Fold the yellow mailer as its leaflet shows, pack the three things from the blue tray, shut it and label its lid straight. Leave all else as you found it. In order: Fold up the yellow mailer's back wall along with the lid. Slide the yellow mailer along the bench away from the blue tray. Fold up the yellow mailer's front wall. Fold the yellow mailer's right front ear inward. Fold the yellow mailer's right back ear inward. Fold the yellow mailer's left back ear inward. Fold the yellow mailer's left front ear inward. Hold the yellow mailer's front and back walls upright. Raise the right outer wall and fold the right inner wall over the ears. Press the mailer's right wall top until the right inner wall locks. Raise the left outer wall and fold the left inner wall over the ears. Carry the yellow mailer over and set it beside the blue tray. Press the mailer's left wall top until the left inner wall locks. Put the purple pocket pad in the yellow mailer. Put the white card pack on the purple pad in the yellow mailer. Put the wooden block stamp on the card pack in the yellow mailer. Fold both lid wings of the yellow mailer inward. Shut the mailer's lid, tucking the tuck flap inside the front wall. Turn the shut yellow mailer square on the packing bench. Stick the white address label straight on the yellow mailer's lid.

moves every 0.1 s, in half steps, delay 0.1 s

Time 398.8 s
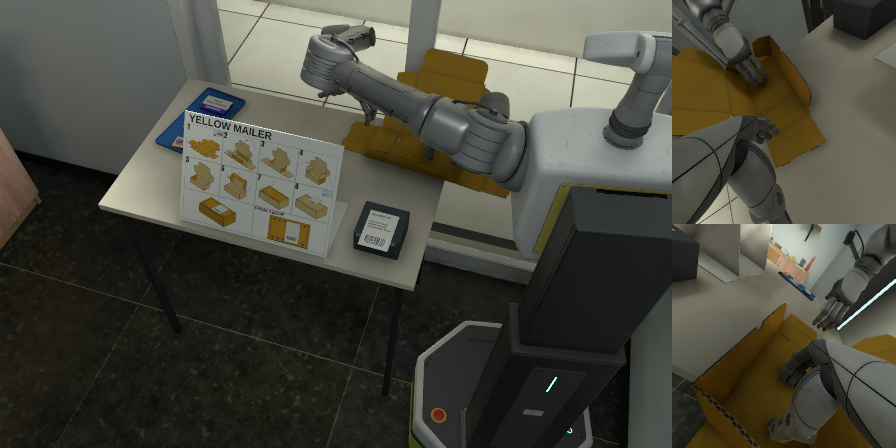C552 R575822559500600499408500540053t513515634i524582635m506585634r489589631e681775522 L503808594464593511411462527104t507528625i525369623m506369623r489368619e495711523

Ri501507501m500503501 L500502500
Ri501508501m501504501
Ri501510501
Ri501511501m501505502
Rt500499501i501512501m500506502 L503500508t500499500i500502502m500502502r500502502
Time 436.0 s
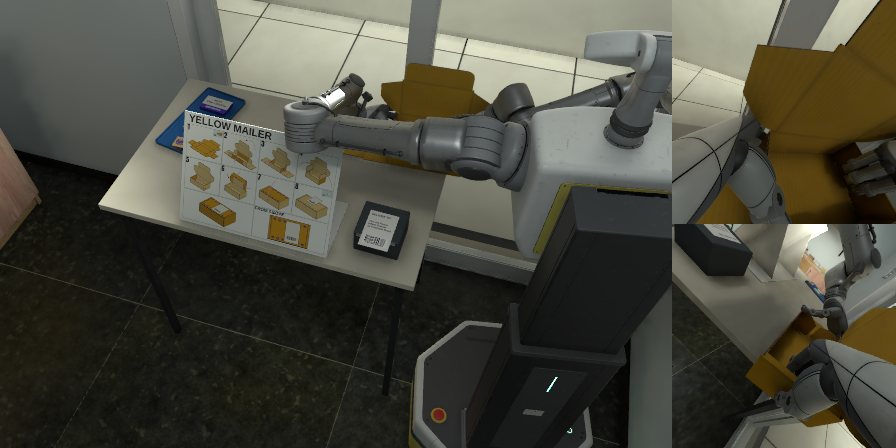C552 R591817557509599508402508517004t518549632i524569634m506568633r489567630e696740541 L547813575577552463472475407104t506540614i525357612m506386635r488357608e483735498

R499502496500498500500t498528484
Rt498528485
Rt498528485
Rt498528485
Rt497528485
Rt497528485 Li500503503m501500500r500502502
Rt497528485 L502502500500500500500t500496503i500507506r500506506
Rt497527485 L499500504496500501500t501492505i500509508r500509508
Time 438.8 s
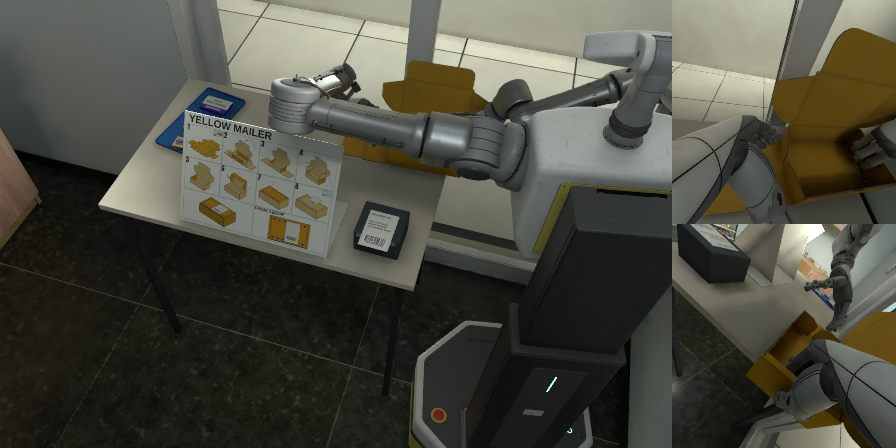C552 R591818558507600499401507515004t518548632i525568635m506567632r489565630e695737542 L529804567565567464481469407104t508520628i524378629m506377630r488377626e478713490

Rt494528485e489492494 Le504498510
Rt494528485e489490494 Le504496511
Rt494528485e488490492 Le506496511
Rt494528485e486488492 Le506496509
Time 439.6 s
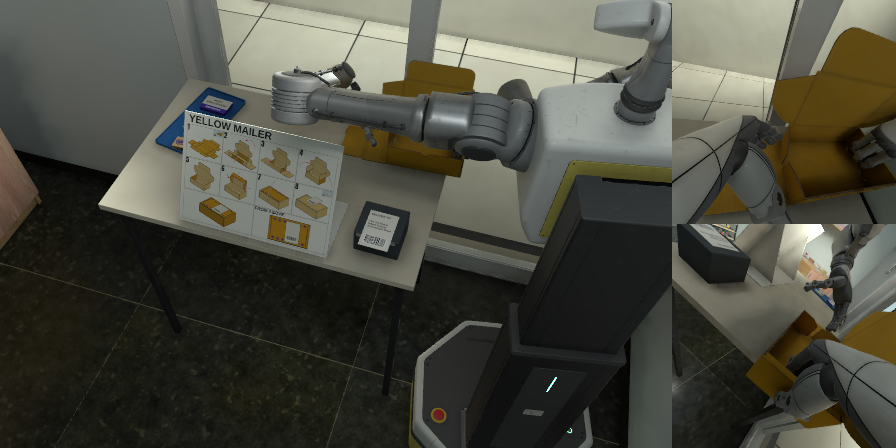C552 R591818557507600499401507515004t518548632i525568635m506567632r489565630e692732539 L529804567565567464481469407104t508520628i524378629m506377630r488377626e479710493

Rt494528485 L502496498
Rt494528485
Rt494528485m500492496
Rt494528485
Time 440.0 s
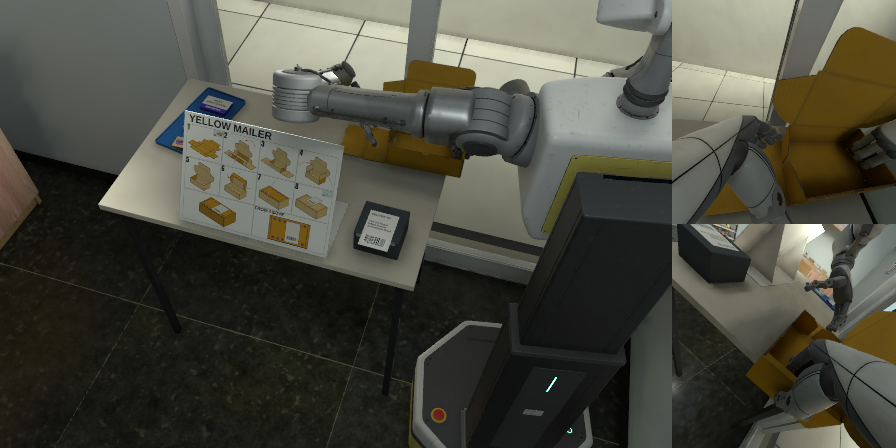C552 R591818557507600500401507515004t518548632i525568635m506567632r489565630e692731538 L529804568565567464481469407104t508520628i524378629m506377630r488377626e479709494

Rt494528485
Rt494528485
Rt494528485i499484494m499492496e495506497 L502498498
Rt494528485e505538481
Rt494528486i498484495e510572464
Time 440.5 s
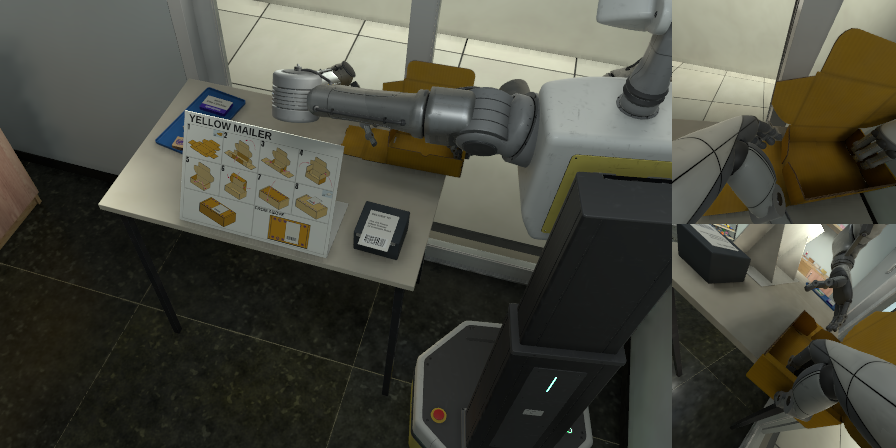C552 R591818558507600500401507516003t518548632i526568634m506567632r489565630e692732538 L529804568565567464481469407104t508520628i524378629m506377630r488377626e479709494

Rt494528485i498485495e508590450
Rt494528485e498594443
R502500498t494528485r500496499e487592437
Rt494528485e476588433
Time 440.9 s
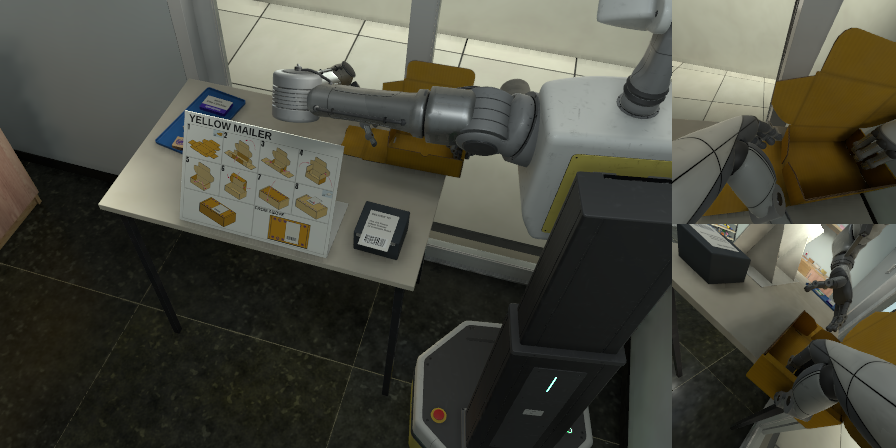C552 R591818557507600499401507515004t518548632i525568635m506567632r489565630e694749528 L529804568565567464482469407104t508520628i524378629m506377630r488377626e479709494

Rt494528485r500497499e465584429
Rt494528485r500498499e454578425
Rt494528485e444568424
Rt494528485r500497499e449548440
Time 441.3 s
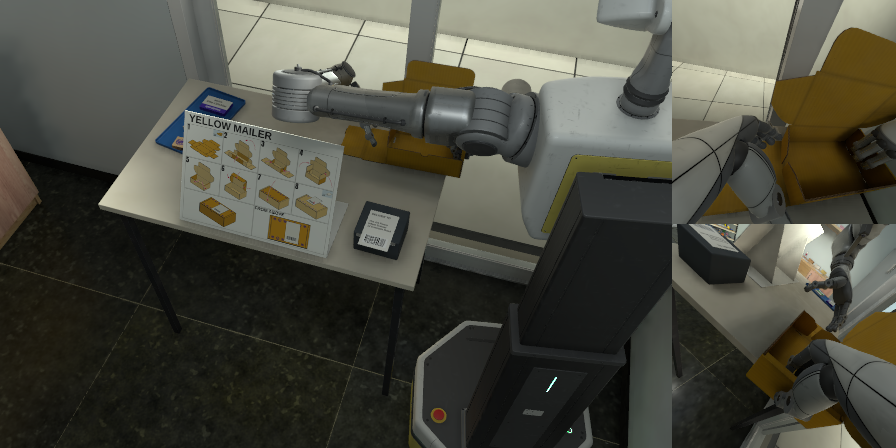C552 R591818557507600499401507515004t518548632i525568635m506567632r489565630e689767513 L529804568565567464482469407104t508520628i524378629m506377630r488377626e479709494

Rt494528485r500496499
Rt494528485
R504500499t494528485r500497499
Rt494528485r500498499
Rt494528485 Lt500498501i500502501m500502501r500501501
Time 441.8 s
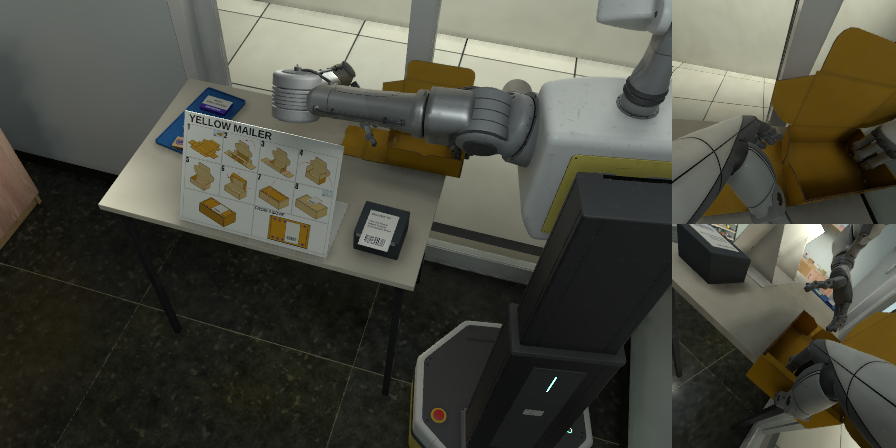C552 R591818557507600499401507515003t518548632i525568635m506567632r489565630e683773505 L529804568565567464481469407104t508520628i524378629m506377630r488377626e479709494

Rt494528485r500497499 L508492497503504506500t501495503i500505503m500505503r500504503
Rt494528485r500496499 L515484493506508511500t501491505i500508505m500508505r500508505
Rt494528485 L523476492511514516500t501490505i500510505m500510504r500510504
Rt494528485m500491496r500497499 L531472491514518522500t500499500i500511503m500511502r500511503
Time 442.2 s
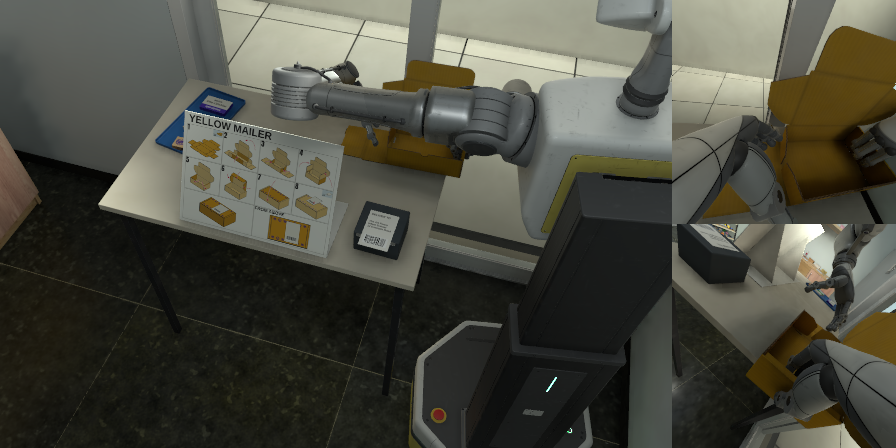C552 R591818557507600499401507515003t518548632i525568635m506567632r489565630e683773505 L530802567561570464480470407104t508515631i524382632m506382633r488381629e479706494

Rt494528485r500498499 L533470490516520524500t500502499i500511501m500511501r500510501
Rt494528485 L534470488516522524500t500499500i500510500m500511500r500510500
R500500502500498500500t494528485r500497499 L534470488516522524500t501494502i501509500m500511500r500510500
R495498509500496500500t494528485r500496499 L534470488516522524500t501491502i501510500m500510500r500511500
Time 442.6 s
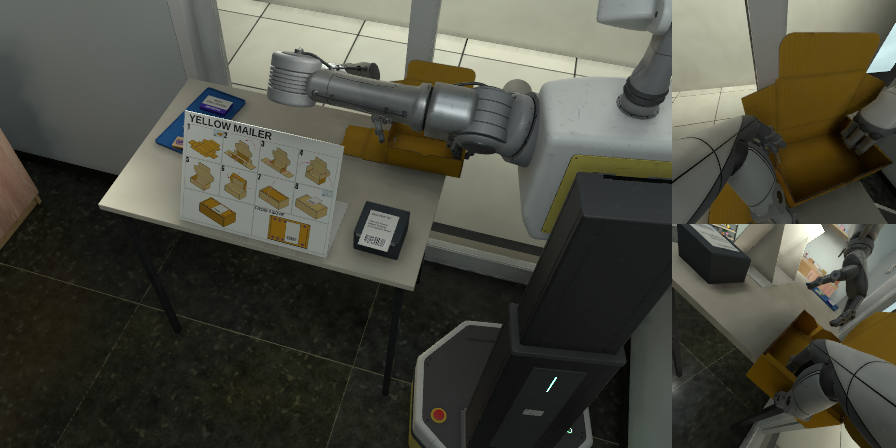C552 R591818557507600499401507515003t518548632i525568635m506567632r489565630e683773505 L536797565543583465471476407099t508512632i524397635m506397635r488395631e479697494

R489498516502492498500t494528485 L534472488514522524500t501491501i500510500m500510500r500511500
R483498521502488498500t494528485 L534472488514520524500t502491500i500511500m500510500r500511500
R478498526500486500500t494528485r501498499 L534472488516520522500t502490500i500510500m500511500r500510500
R475496531500484500500t494528485e476452549 L532476486518520519500t502490500i500511500m500511500r500510500
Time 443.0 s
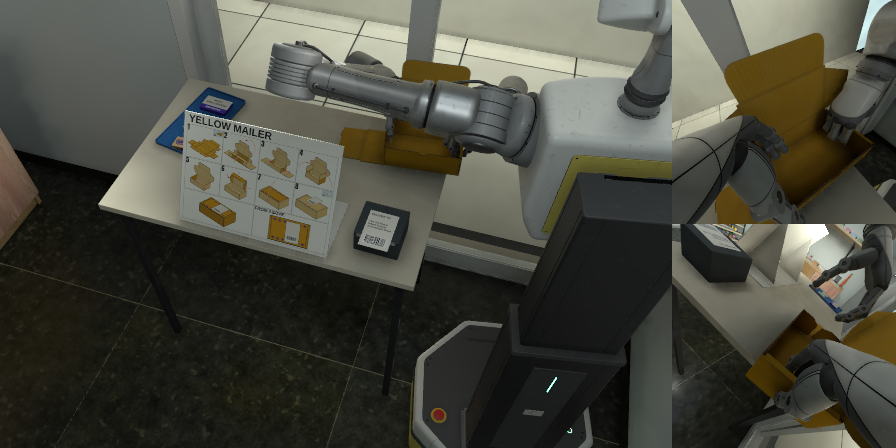C552 R588818560508600500401508510003t518548632i526568634m506567632r489565630e680770509 L542792563522593469460480410074t510501634i525410635m506410635r489410631e479693494

R473496531502484500500t494529485r500498499e477442557 L535486482519516515500t502490500i500511500m500511500r500510500
R475496533502484500500t494529485r500496499e473440553 L540500473522510508500t502490500i500505500m500505500r500506500
R477496528500486502500t494529485e471442546 L548518461526504498500t502489500i500505500m500505500r500505500
R480496524500486502500t494529485m500492495e468446540 L555530454531502489500t502489500r500504500
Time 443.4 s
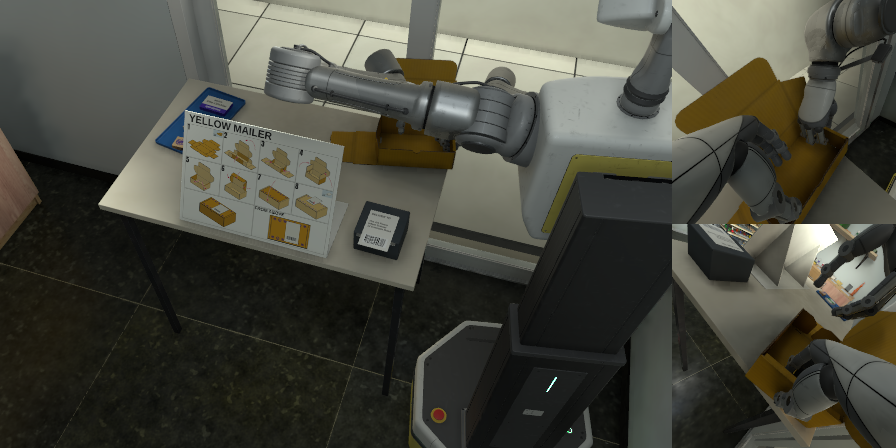C552 R583818567508600501400508498003t518548633i526568634m506567632r489565630e675760519 L549789560508598481453487413048t512488634i525423635m506423635r489422631e478695491

R485494517500490500500t494529485r500497499e472456527 L556536448532500486500t502489500
R488496512500492500500t494529484r500498499e475466519 L558538445534500484500t500498500i500503500
R495496507t494529485e483480509 L554538450532498484500t501488498i499508498m500505499
Rt494529485r500497499 L551538453532498486500t500499500i500499500m501500500
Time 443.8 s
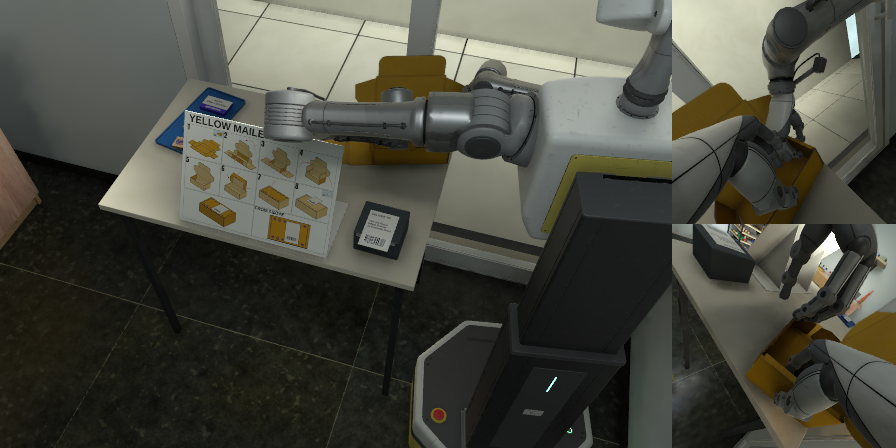C552 R579818572508600501401508490004t518548633i526568634m507567631r490565630e669750526 L561796551516599504452511413034t514476634i525426635m506426635r489426631e476715478

Rt494529485r500496498 L543530466529494491500i500498500m501500500
Rt494529485 L531522480523488494500t500502501i500496501m500498500
Rt494529485 L523512494522484496500m500499500
Rt494529485 L521508502522478498500
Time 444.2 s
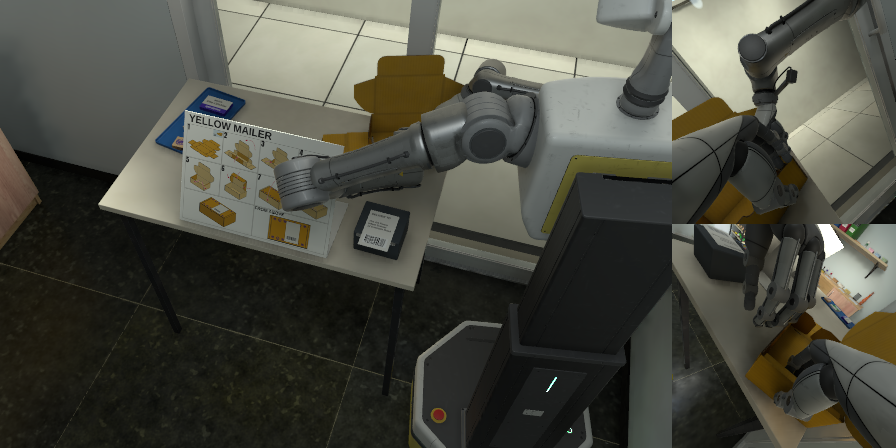C552 R579817572507600501401507489003t518548633i526568634m507567631r490565630e669749526 L570802545523594525458533415031t515474634i525427635m507427635r489426631e483741458

Rt494529485 L521504506524474498500
Rt494529485 L521504506524474500500
Rt494529485 L523504506524474500500e600586430
Rt494529485 L522502508524474498500
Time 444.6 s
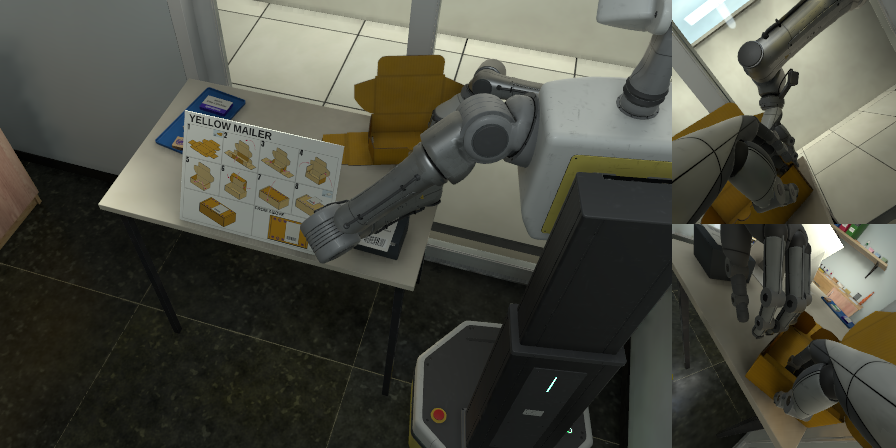C552 R579818572507600501401507489003t518548633i526568634m507567631r490565630e669749526 L574803547518588544473547416030t515473634i524426635m507426635r489426631e499762441

Rt494529485 L519502507520478499500
Rt494529485 L515504504516484501500
Rt494529485 L510502500510490500500
Rt494529485
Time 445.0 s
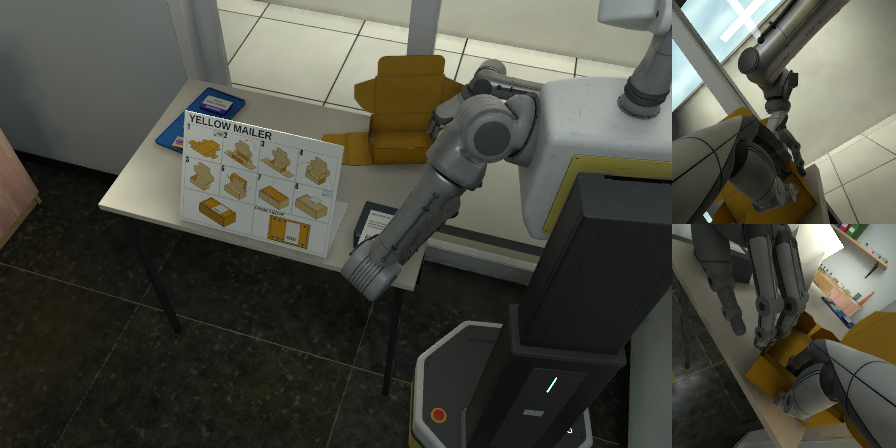C552 R579818572507600501401507489003t518548633i526568634m507567631r490565630e668749526 L578803550510580559487560421030t515473634i524426635m507426635r489426631e520775429

R500496498t494529485
Rt494529485
Rt494529485
Rt494529485
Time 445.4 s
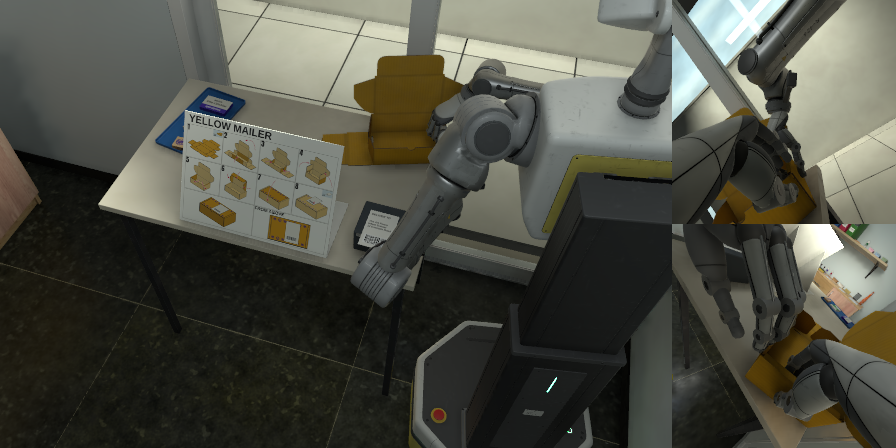C552 R579817572508600501401508489004t518548633i526568634m507567631r490565630e668749526 L578804550509579560488561422030t515473634i524426635m507426635r489426631e523776427

R504498497t494529485 L504496499
Rt494529485 L504494499
R504498499t494529485
Rt494529485
Rt494529485
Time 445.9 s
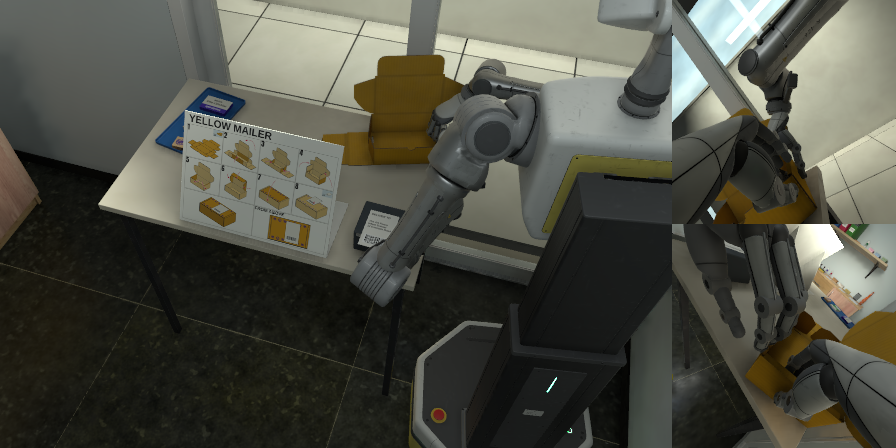C552 R579817572507600501401508489003t518548633i526568634m507567631r490565630e668749526 L578803550509579560488561422030t515473634i524426635m507426635r489426631e523776427

Rt494529485
Rt494529485 L502502502
Rt494529485m499492496 L505510515502498500500
Rt494529485 L506516523502496500500
Rt494529485 L506518521500496500500
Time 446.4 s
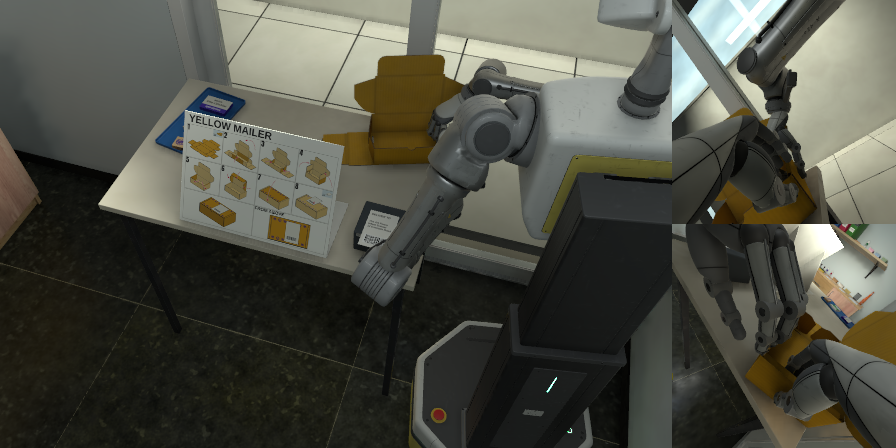C552 R579817572507600501401508489004t518548633i526568634m507567631r490565630e669749526 L578804552509579561489561422030t515473634i524426635m507426635r489426631e524777428

Rt494529485 L502516514500496500500
Rt494529485 L501516504
Rt494529485 L502518498e510506498
Rt494529485 L501520496
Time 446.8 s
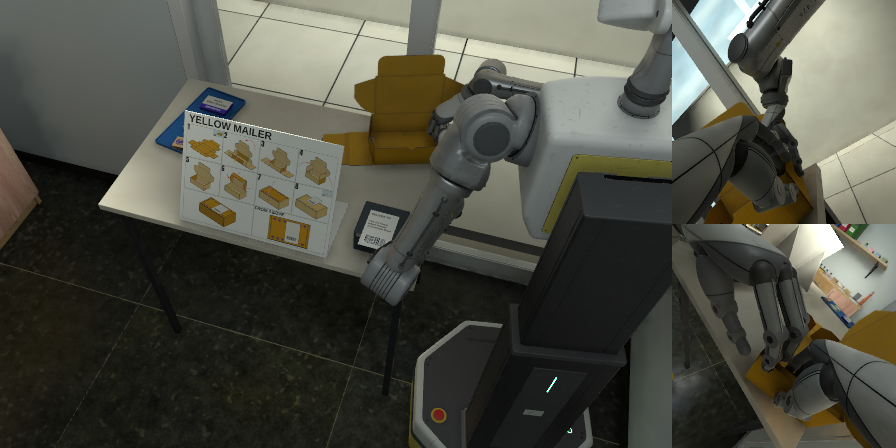C552 R579818573508600501401508489004t518548633i526568634m506567631r490565630e669749526 L579808555507579561491562422031t515473634i524426635m507425635r489426631e529780430

Rt494529484 L502524498m500503501
Rt494529484 L502528500m500506501
Rt494529484i498484494 L502530502m500508501
Rt494529484 L500530502m500510501
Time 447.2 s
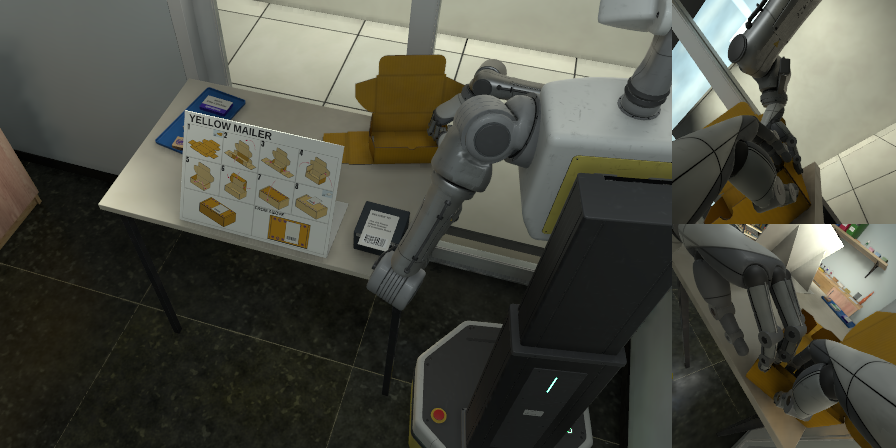C552 R579818573508600501401508490004t518548633i526568635m506567631r490565630e668749526 L579810555507577563491564423034t515473634i524426635m507419635r489426631e533781427

Rt494529484 Lm500512501
Rt494529485 Lm500513501
Rt494529485 Lm500515501
Rt494529484 Lm500516501
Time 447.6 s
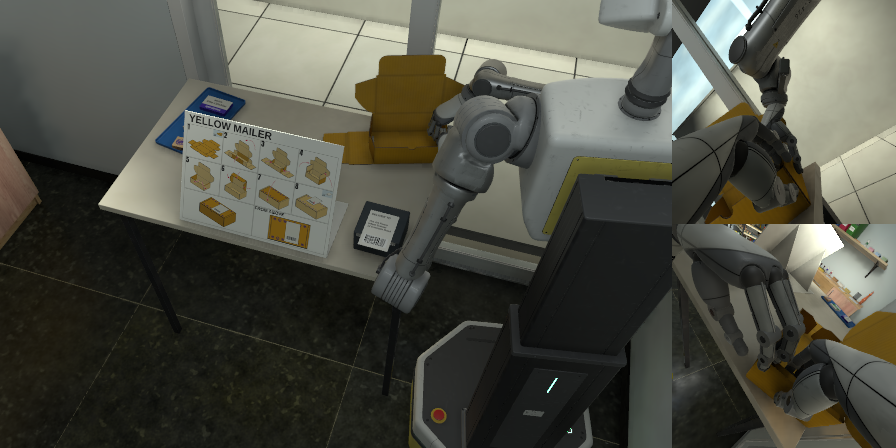C552 R579818573508600501401508490004t518548633i526568635m506567631r490566630e668749526 L579810554507576564491565424034t515473634i524426635m507419635r489426631e534782427

Rt494529484 L503532504m499517500
Rt494529484 L503538504m499518499
Rt494529484 Lm500519499
Rt494529484 Lm500521499
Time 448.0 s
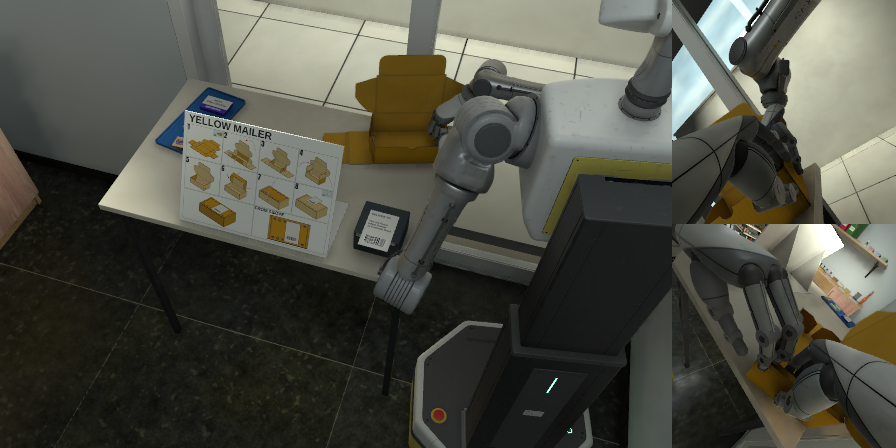C552 R579818573508600501401508490004t518548632i526568635m506567631r490566630e668749526 L579810554506576565491565425034t515473634i524426635m506419636r489426631e535782426

Rt494529485 L501538506m500522498
Rt494529485 Lm500523497
Rt494529484 Lm500524497
Rt494529484 Lm500525496
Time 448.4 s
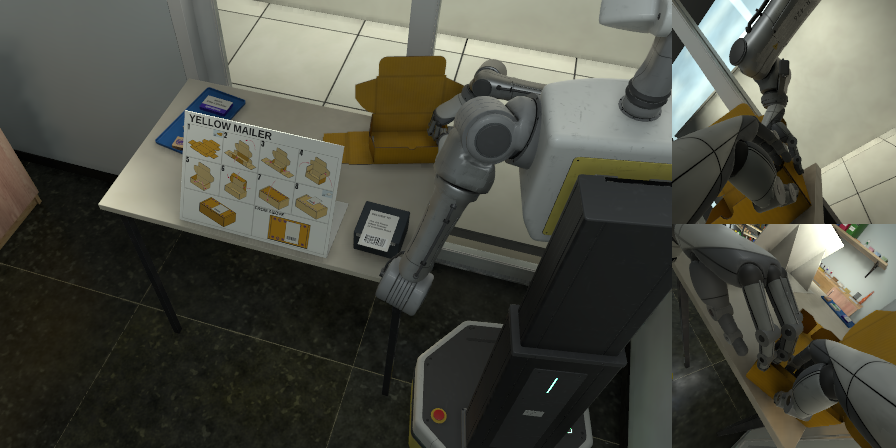C552 R579818573508600501401508490004t518548633i526568635m506567631r490566630e668749526 L579810554506575565491566425034t515473634i524426635m506420636r489426631e536782426

Rt494529484 Lm499526496
Rt494529484 Lm499527495
Rt494529484 L501532504t499504500i500495500m500523496r500496500
Rt494529485 L501516504t499507500i500492500m500518496r500492500
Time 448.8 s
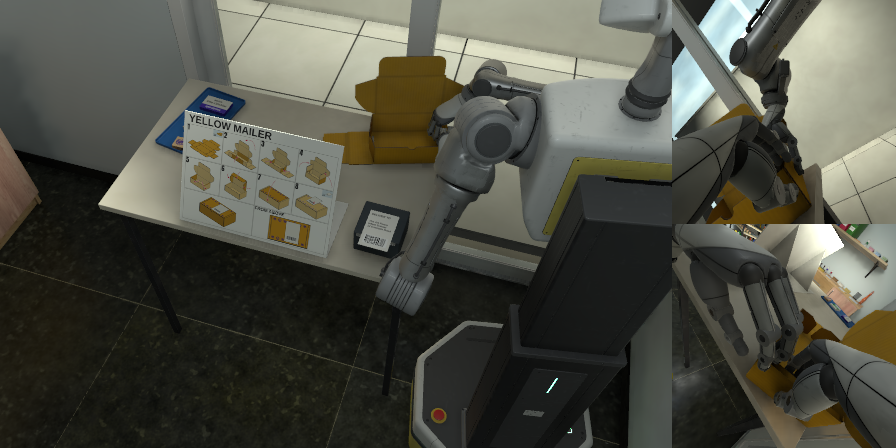C552 R579818573508600501401508490004t518548632i526568635m506567631r490566630e668749526 L579809554506575566491566425033t515473634i524426635m506421637r489426631e536782426

Rt494529485 L502500502t498510500i500490500m500514497r500489500
Rt494529485 L501486496t498511500i500490500m500508497r500489500
Rt494529484 L501472482t498511500i500489500m500500498r500489500e453482512
Rt494529484 L502462467496502501500t498511500i500489500m500494500r500490500e459476497
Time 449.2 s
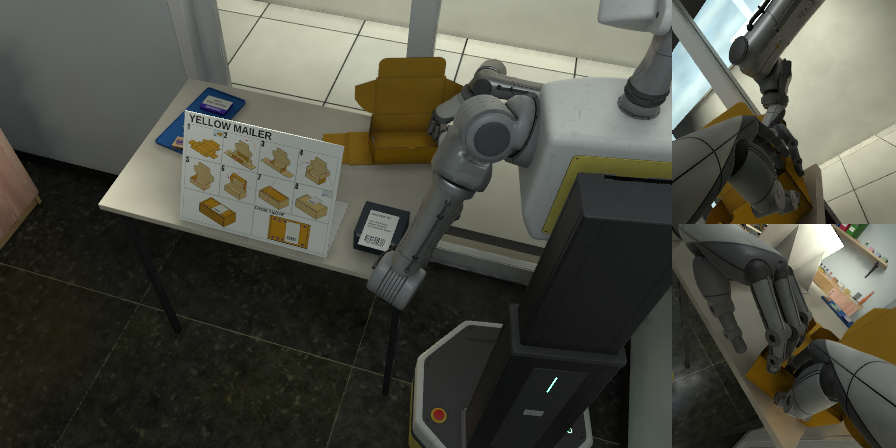C552 R579818573508600501401508489004t518548633i526568635m506567631r490566630e668749526 L579808555507578562491563423045t513483634i524415636m507428635r489414631e530781428

R512496490502502500500t494529485e517498503 L498466466496504503500t498511500i500489500m500477502r500490500e459474497
R533498480502506500500t494529485e552500509 L490476479493506505500t498511500i500490500m500477502r500490500e446472515
R556500472500510502500t494529485e582512504 L483486495487510508500t498510500i500490500m500478501r500489500e422466544
R573500463498512502500t494529485 L475490506482516511500t498510500i500490500m500482499r500490500e404452565
